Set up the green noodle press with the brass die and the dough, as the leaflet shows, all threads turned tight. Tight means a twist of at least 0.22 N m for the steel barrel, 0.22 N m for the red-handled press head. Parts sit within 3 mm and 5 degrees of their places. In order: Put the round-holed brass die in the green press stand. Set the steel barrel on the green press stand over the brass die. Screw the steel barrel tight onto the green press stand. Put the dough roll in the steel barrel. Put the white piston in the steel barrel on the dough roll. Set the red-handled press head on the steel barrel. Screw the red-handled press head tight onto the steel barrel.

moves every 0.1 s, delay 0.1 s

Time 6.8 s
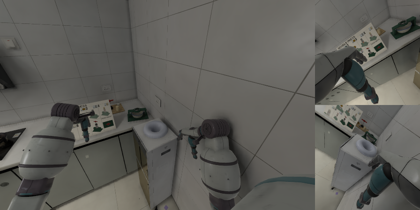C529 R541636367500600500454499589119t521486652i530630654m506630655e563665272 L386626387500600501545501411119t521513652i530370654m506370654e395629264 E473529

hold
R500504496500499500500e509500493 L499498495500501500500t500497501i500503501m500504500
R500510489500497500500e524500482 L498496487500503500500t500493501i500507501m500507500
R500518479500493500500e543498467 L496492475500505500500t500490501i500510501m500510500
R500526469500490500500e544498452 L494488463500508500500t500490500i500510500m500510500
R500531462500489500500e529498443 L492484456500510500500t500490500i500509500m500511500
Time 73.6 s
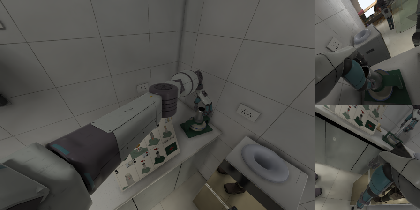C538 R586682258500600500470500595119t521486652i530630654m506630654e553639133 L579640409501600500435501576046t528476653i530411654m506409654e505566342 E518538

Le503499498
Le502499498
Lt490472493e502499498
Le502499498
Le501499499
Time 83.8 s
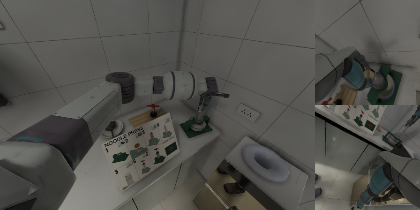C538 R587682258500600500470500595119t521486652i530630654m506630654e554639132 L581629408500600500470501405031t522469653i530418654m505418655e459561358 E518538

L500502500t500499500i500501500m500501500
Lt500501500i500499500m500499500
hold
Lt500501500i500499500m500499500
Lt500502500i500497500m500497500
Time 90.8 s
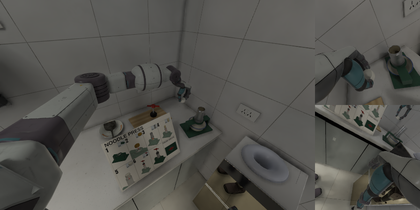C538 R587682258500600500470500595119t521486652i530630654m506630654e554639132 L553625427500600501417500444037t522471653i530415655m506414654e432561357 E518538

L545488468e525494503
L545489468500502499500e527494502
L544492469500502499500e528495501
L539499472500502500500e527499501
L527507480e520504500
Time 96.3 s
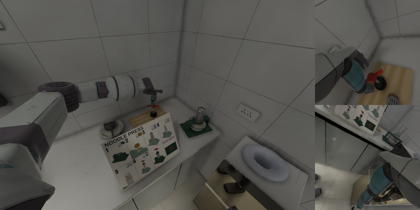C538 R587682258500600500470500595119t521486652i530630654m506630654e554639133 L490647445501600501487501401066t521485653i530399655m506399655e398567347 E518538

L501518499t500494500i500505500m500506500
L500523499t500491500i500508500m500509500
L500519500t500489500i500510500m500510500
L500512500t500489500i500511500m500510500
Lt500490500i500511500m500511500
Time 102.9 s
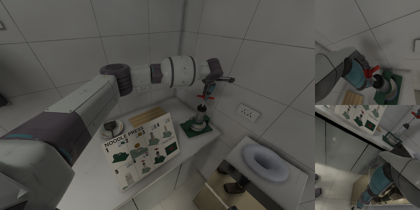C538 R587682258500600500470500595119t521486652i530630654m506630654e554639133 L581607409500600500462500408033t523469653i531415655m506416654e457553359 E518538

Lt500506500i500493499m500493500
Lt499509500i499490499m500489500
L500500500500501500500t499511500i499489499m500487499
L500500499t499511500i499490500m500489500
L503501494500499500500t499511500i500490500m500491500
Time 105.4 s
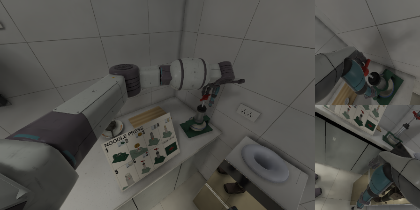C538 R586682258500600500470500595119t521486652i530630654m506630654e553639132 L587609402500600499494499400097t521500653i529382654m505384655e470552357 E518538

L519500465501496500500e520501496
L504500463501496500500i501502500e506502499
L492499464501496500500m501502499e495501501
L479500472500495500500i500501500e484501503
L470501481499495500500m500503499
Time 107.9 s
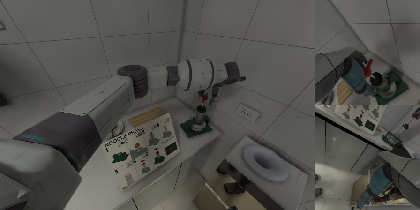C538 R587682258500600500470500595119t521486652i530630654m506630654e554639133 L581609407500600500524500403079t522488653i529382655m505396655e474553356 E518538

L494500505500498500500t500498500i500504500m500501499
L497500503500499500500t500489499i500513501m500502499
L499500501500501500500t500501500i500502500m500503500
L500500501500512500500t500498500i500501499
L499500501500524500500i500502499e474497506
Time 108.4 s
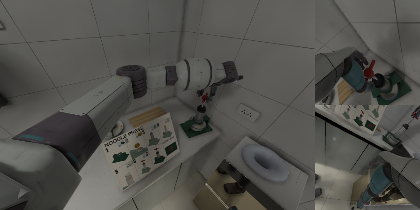C538 R586682258500600500470500595119t521486652i530630654m506630654e553639133 L579609409500600500520500402065t521481653i530388655m505403654e471553357 E518538

L498500502500536500500i500508500
L499500502500545500500i500510500
L499500503500548499500i500511500e458503504
L500500503499547499500i500505500e464497503
L500499502499541499500i500505500e474496502
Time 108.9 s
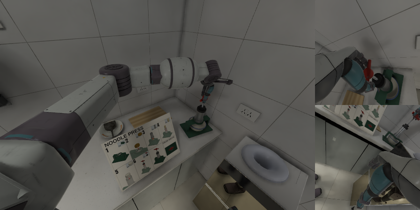C538 R587682258500600500470500595119t521486652i530630654m506630654e554639132 L579609410499600501446500416060t524481653i529399654m505403655e453552359 E518538

L500499502499532498500t497498500i501502500m500501500
L500499501500519498500t497491499i501507500m500503499
Lt496484498i501511500m500505499
Lt494483497i502512499m500505499
Lt493484498
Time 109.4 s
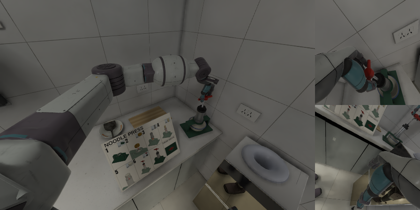C538 R586682258500600500470500595119t521486652i530630654m506630654e554639132 L579609410500600501425500434056t530480653i527398655m506408654e449553359 E518538

Lt494486498i502511499m500501500
L501499500500501499500t493493500i502506500m500495501
L501498499500498499500t492506500i502497500m500486501
L501492499500495500500t492516500i502489500m500480501
L500483499500494500500t493518500i502488500m500484500e502487500
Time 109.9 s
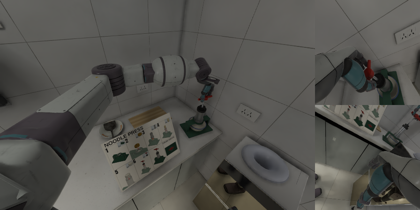C538 R586682258500600500470500595119t521486652i530630654m506630654e554639132 L579608410500600501429501430070t526485654i528395655m505396655e449552359 E518538

L499468498500496500500t494516499i502489500e500480500
L497459496t498506500i501496500e498477500
L492460484t500501500i500501500
L487467471t501498500i500502500
L482480460
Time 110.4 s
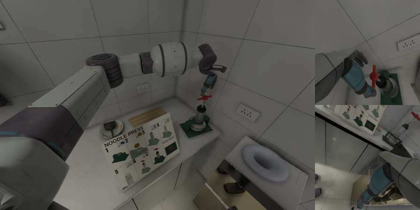C538 R586682258500600500470500595119t521486652i530630654m506630654e553639132 L577591405500600501432501427092t521499653i530386655m505387654e447544359 E518538

L480490456t500499500e473492499
L480496456e475493498
L483497460e479495498
L487499470e486497498
L492500481
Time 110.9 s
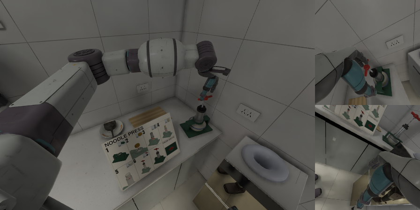C538 R587682258500600500470500595119t521486652i530630654m506630654e554639133 L567587383501600501432502427090t521497653i530387655m505387654e433540358 E518538

L496500491
L499501497
hold
hold
hold
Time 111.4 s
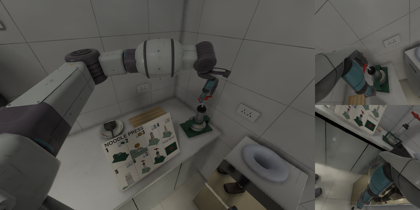C538 R587682258500600500470500595119t521486652i530630654m506630654e554639133 L566587380500600501431501427090t521497653i530387655m505387654e432539358 E518538

hold
hold
hold
hold
hold
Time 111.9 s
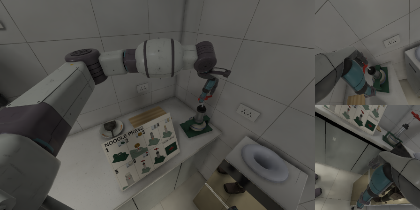C538 R587682258500600500470500595119t521486652i530630654m506630654e554639133 L566587380500600501431501427090t521497653i530387655m505387654e432539358 E518538

hold
hold
hold
hold
hold
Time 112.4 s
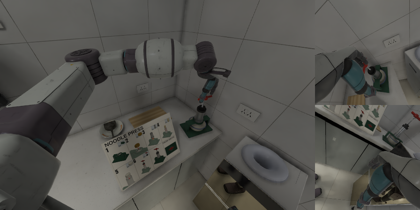C538 R587682258500600500470500595119t521486652i530630654m506630654e554639133 L566587380500600501431500427090t521497653i530387655m505387654e432539358 E518538

done
